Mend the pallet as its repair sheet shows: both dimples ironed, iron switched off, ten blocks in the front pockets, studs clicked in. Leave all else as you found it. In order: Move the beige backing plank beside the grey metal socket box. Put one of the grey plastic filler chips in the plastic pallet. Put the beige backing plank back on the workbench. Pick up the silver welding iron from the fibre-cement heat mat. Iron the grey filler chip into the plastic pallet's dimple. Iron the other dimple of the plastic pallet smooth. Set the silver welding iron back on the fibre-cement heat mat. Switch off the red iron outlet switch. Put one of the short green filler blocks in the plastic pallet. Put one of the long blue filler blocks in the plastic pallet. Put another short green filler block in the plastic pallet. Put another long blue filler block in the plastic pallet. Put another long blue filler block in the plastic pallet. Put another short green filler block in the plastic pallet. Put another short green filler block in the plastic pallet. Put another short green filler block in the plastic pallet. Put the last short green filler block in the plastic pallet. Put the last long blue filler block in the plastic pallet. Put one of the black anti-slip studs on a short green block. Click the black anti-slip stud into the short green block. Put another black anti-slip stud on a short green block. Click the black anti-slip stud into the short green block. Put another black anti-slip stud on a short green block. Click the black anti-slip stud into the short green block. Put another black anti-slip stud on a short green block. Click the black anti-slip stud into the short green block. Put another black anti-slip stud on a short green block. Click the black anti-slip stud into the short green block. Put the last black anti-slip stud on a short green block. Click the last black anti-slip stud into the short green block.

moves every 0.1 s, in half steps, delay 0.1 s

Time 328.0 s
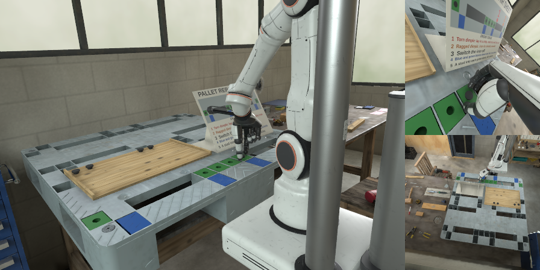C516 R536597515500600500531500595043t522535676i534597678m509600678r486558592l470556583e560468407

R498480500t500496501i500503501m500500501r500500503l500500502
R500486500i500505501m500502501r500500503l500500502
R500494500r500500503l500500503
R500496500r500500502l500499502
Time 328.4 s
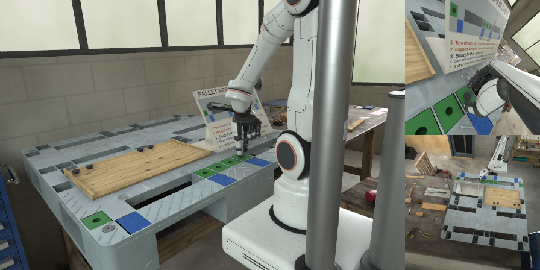C516 R536594515500600500531500595043t522534677i533599678m509599678r486558592l470556583e561468405

hold
hold
Rl501500500
hold
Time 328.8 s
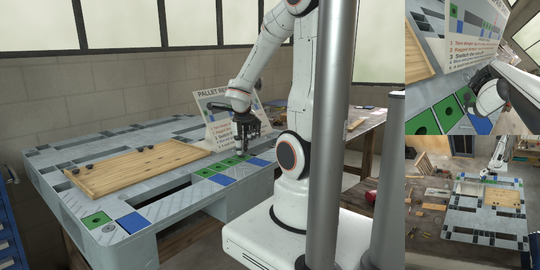C516 R536593515500600500531500595044t521534677i533599678m509599678r486557594l469555585e561468405

hold
R498500490t500505500i500495500m500495500
R493502478t500506499i500498500m500498500r500500499l500500499
R489502472t500503500l500501500
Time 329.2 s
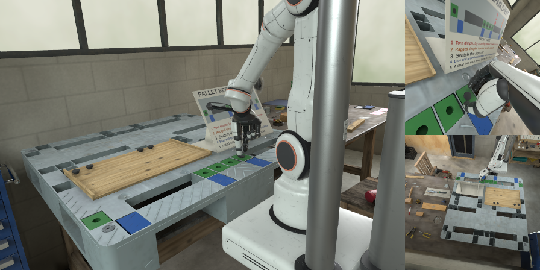C516 R535594514500600500531500595039t522536677i533596678m509596678r486558594l470555585e561468405

R491504476t500502500i500499500m500499500l500501500
R496504484t500506499i500496499m500496499r500500498l500500498
R500506494t500502500i500499500m500499500r500499500l500499500
R500506500t500499500i500499500m500499500
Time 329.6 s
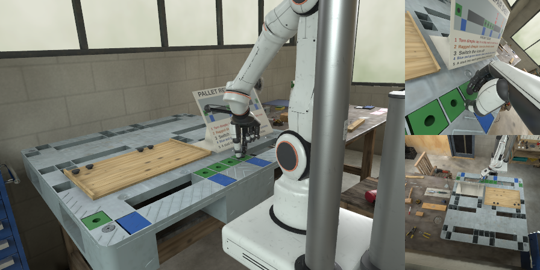C516 R534595510500600500531500595031t522542676i533594678m509594677r486557592l469556583e562468402

R500506502
R500510500
R500518500
R502522498
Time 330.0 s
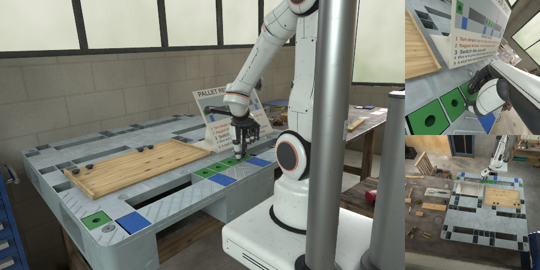C516 R533596510500600500531500595033t522539677i533593678m509593677r486557593l469555584e562468403

R502526496m500502501
R500526494i501502501
Ri501503502m500504502
Ri501504502
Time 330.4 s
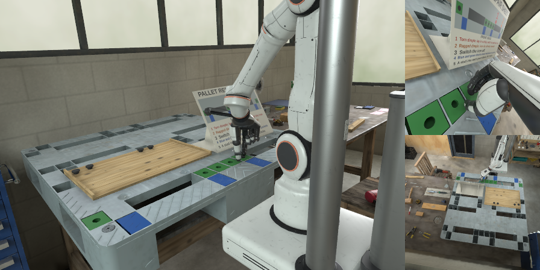C516 R533597511500600503531498595032t522539677i533592677m509592676r486557593l469555584e561468404

Rm500505503
R500522494t500497500i502508502m500508503
R496504494t500495500i502511502m500512503
R490482494i502512502m500512503
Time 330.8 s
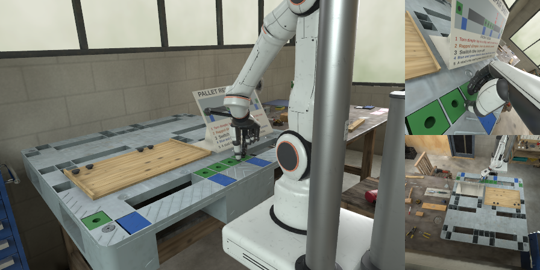C516 R533596510500600502531498595035t521537677i533593678m509594677r486557593l469555584e562468403

R478452497496498500500i501510501m500510502
R462430495498496500500i499500499m500500499
R434444490498494500500i499496499m500496498
R408474487496494500500i499495499m500495498
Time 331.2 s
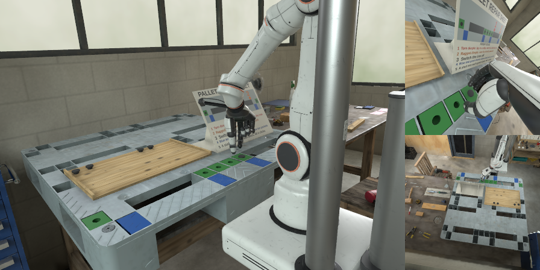C516 R527586509500600501530499596048t521534677i534603679m509604679r486557593l469555584e564468399

R392494489496492500500
R390498497498492502500
R392500511498492502500m500499500
R395500525498492502500
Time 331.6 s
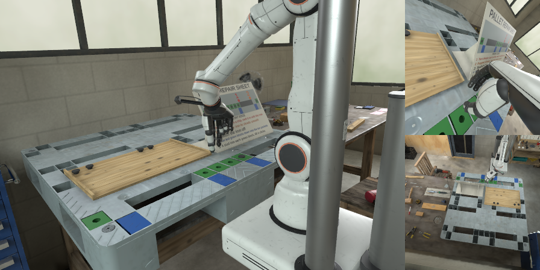C516 R505584508501600500525499597045t521534677i534599678m509600678r486557593l469555584e561468406

R401500543500492502500
R406500555500492504500
R410500561500492504500
R410498563500492502500
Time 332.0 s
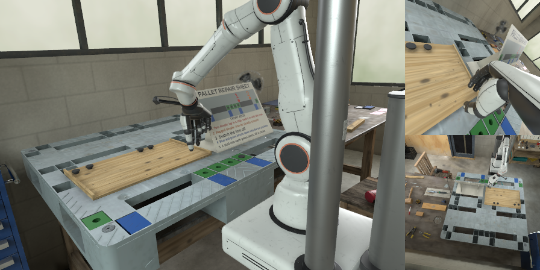C516 R483585518501600499520500598044t521534677i534599678m509599678r486557593l469555584e547470419

R414498563502492502500
R414498563502492504500
R414496563502492504500
R414496563502492502500
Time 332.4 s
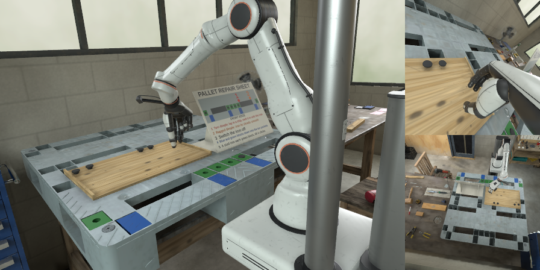C516 R462585533501600499513501599044t521534677i534599678m509599678r486557593l469555584e530479434

R412496565504492502500
R414498563504492504500
R416502561502492504500
R422508556502494504500
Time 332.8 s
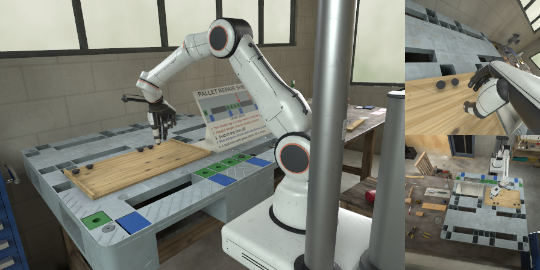C516 R445585545501600499508501600044t521534677i534599678m509599678r486557593l469555584e521487443

R441514542
R463514527504496504500
R482508515
R492502508
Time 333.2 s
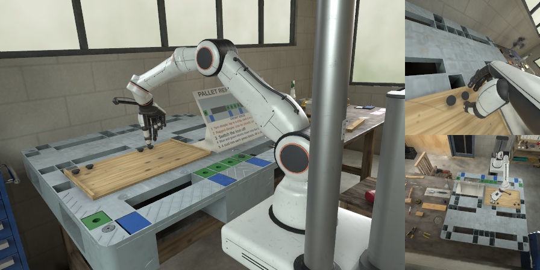C516 R434588553501600499505501600044t521534677i534599678m509599678r486557593l469555584e511499451

hold
R500498500
R502498500500500500500
hold
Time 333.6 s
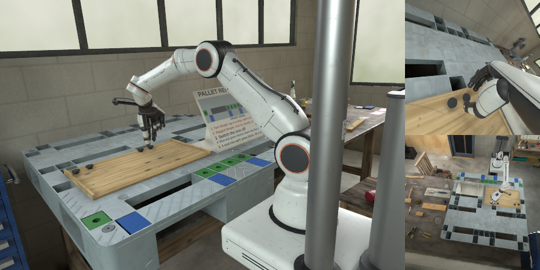C516 R433588554500600500505500600044t521534677i534599678m509599678r486557593l469555584e511500452

hold
hold
hold
hold
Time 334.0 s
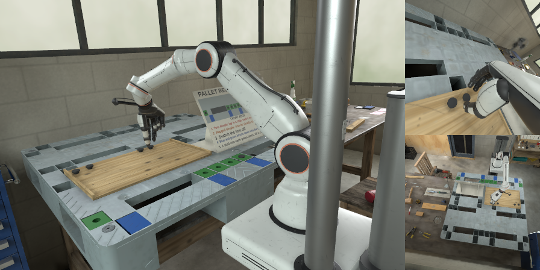C516 R433588554500600500505500600044t521534677i534599678m509599678r486557593l469555584e510500452

R502496498
R504496498
hold
hold
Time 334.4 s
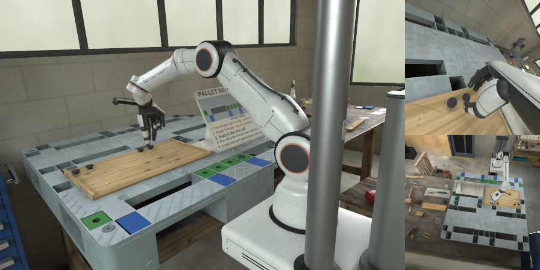C516 R433588554500600500505500600044t521534677i534599678m509599678r486557593l469555584e511500452

hold
R502510498
R504522498
R504528498
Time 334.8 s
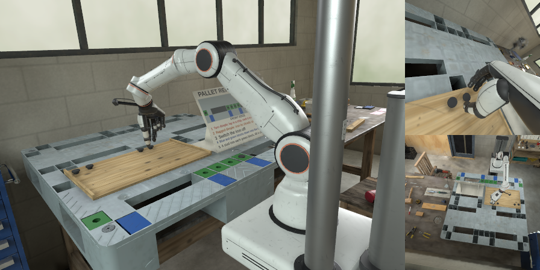C516 R433590554500600500505500600044t521534677i534599678m509599678r486557593l469555584e510500452

R504524500t500503500i500497500m500498500
R502514500t500508500i500492500m500492500
R502506500t500512500i500488500m500489500
Rt500511500i500488500m500488500
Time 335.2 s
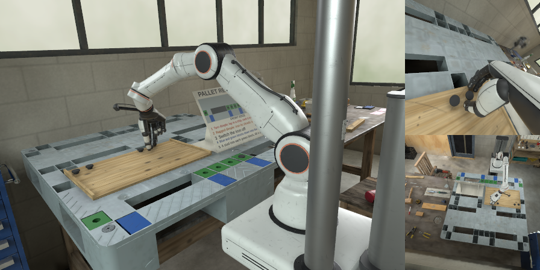C516 R433595554500600500505500600034t522539677i534594678m509594678r486557593l469555584e510501453

Rt500502500i500499500m500499500r500501500
Rt500505498i499499499m500500499r500501498l501501498
Rt501510496i499497498m500498498r500500496l501501496
R504496498t501511497i499494498m500496498r500500496
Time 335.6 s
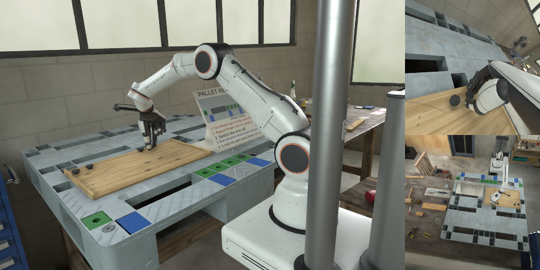C516 R433595554500600500505500600023t521545676i533589678m509589677r486557591l470556582e510501453

R506480496i499493498m500494498r500500496l501501496
R514460490500502500500r500500496l501501497
R531448477500506500500r500500496l501501497
R549452462500510500500m500496499r499501496l500501497
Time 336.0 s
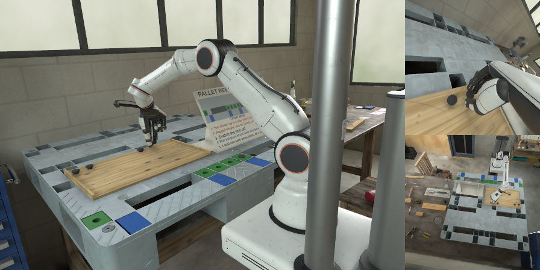C516 R436588551500600500507500600022t521545676i533588678m509588677r486557586l470557578e513497450

R566468448500512500500t501509498i499495499m500497499r499501496l500501497
R578488438500514500500t501510498m500496499r500501496l500501497
R584498435498516498500r500501497l500501497
R584500435498518498500t501510497i499494498r500502498
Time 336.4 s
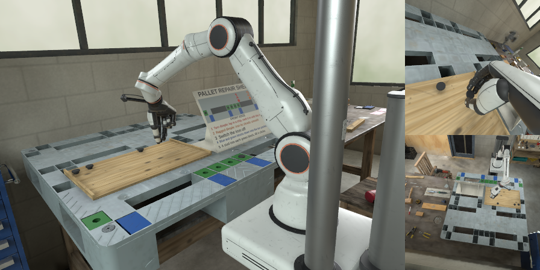C516 R452584539499600501517499599022t522546676i533589678m509588678r486558581l469558574e523484439

R584500435498516498500r499502498l500501498
R582500435498516498500
R584500435498516498500r499502499
R584500435498516496500
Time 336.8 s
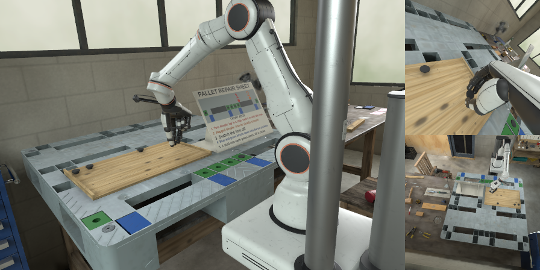C516 R467584527498600501527499596022t522546676i533589678m509588678r486560580l469559572e532477431

R584500433496516496500
R582500433496516498500
R584500435498518498500
R584500435498516498500
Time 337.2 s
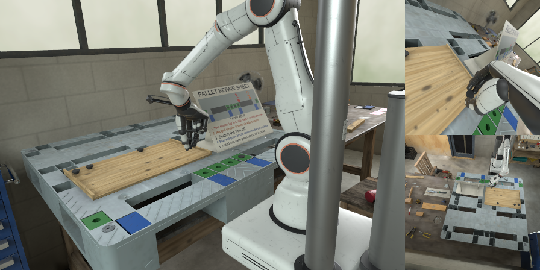C516 R485584513499600501538500592022t522546676i533589678m509588678r485561580l469560572e544471421

R582500435498516498500
R580504438498516498500
R572522442498514496500
R563538450496512496500
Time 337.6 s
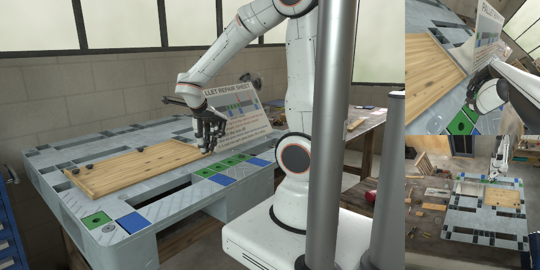C516 R502585500499600501549499587022t522546676i533589678m509588678r485561580l469560572e556468410

R543540467496510498500
R525530481498506498500
R514518490
R508510494
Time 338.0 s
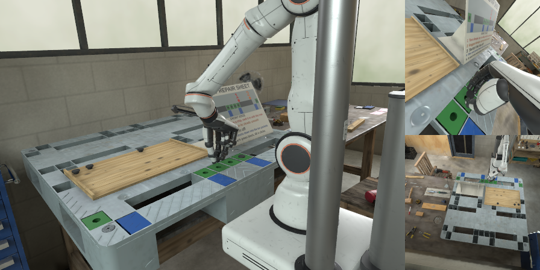C516 R510593493500600500554500584022t522546676i533589678m509588678r485561580l469560572e559468406

R502504498
hold
hold
R502500500
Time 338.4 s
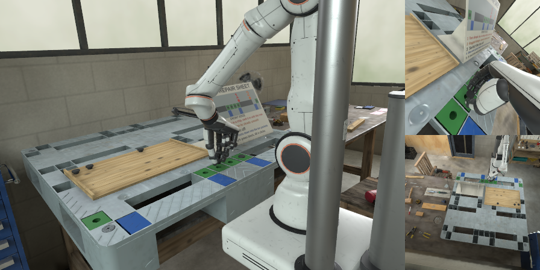C516 R510593493500600500554500584022t522546676i533589678m509588678r485561580l469560572e559468407

hold
hold
hold
hold
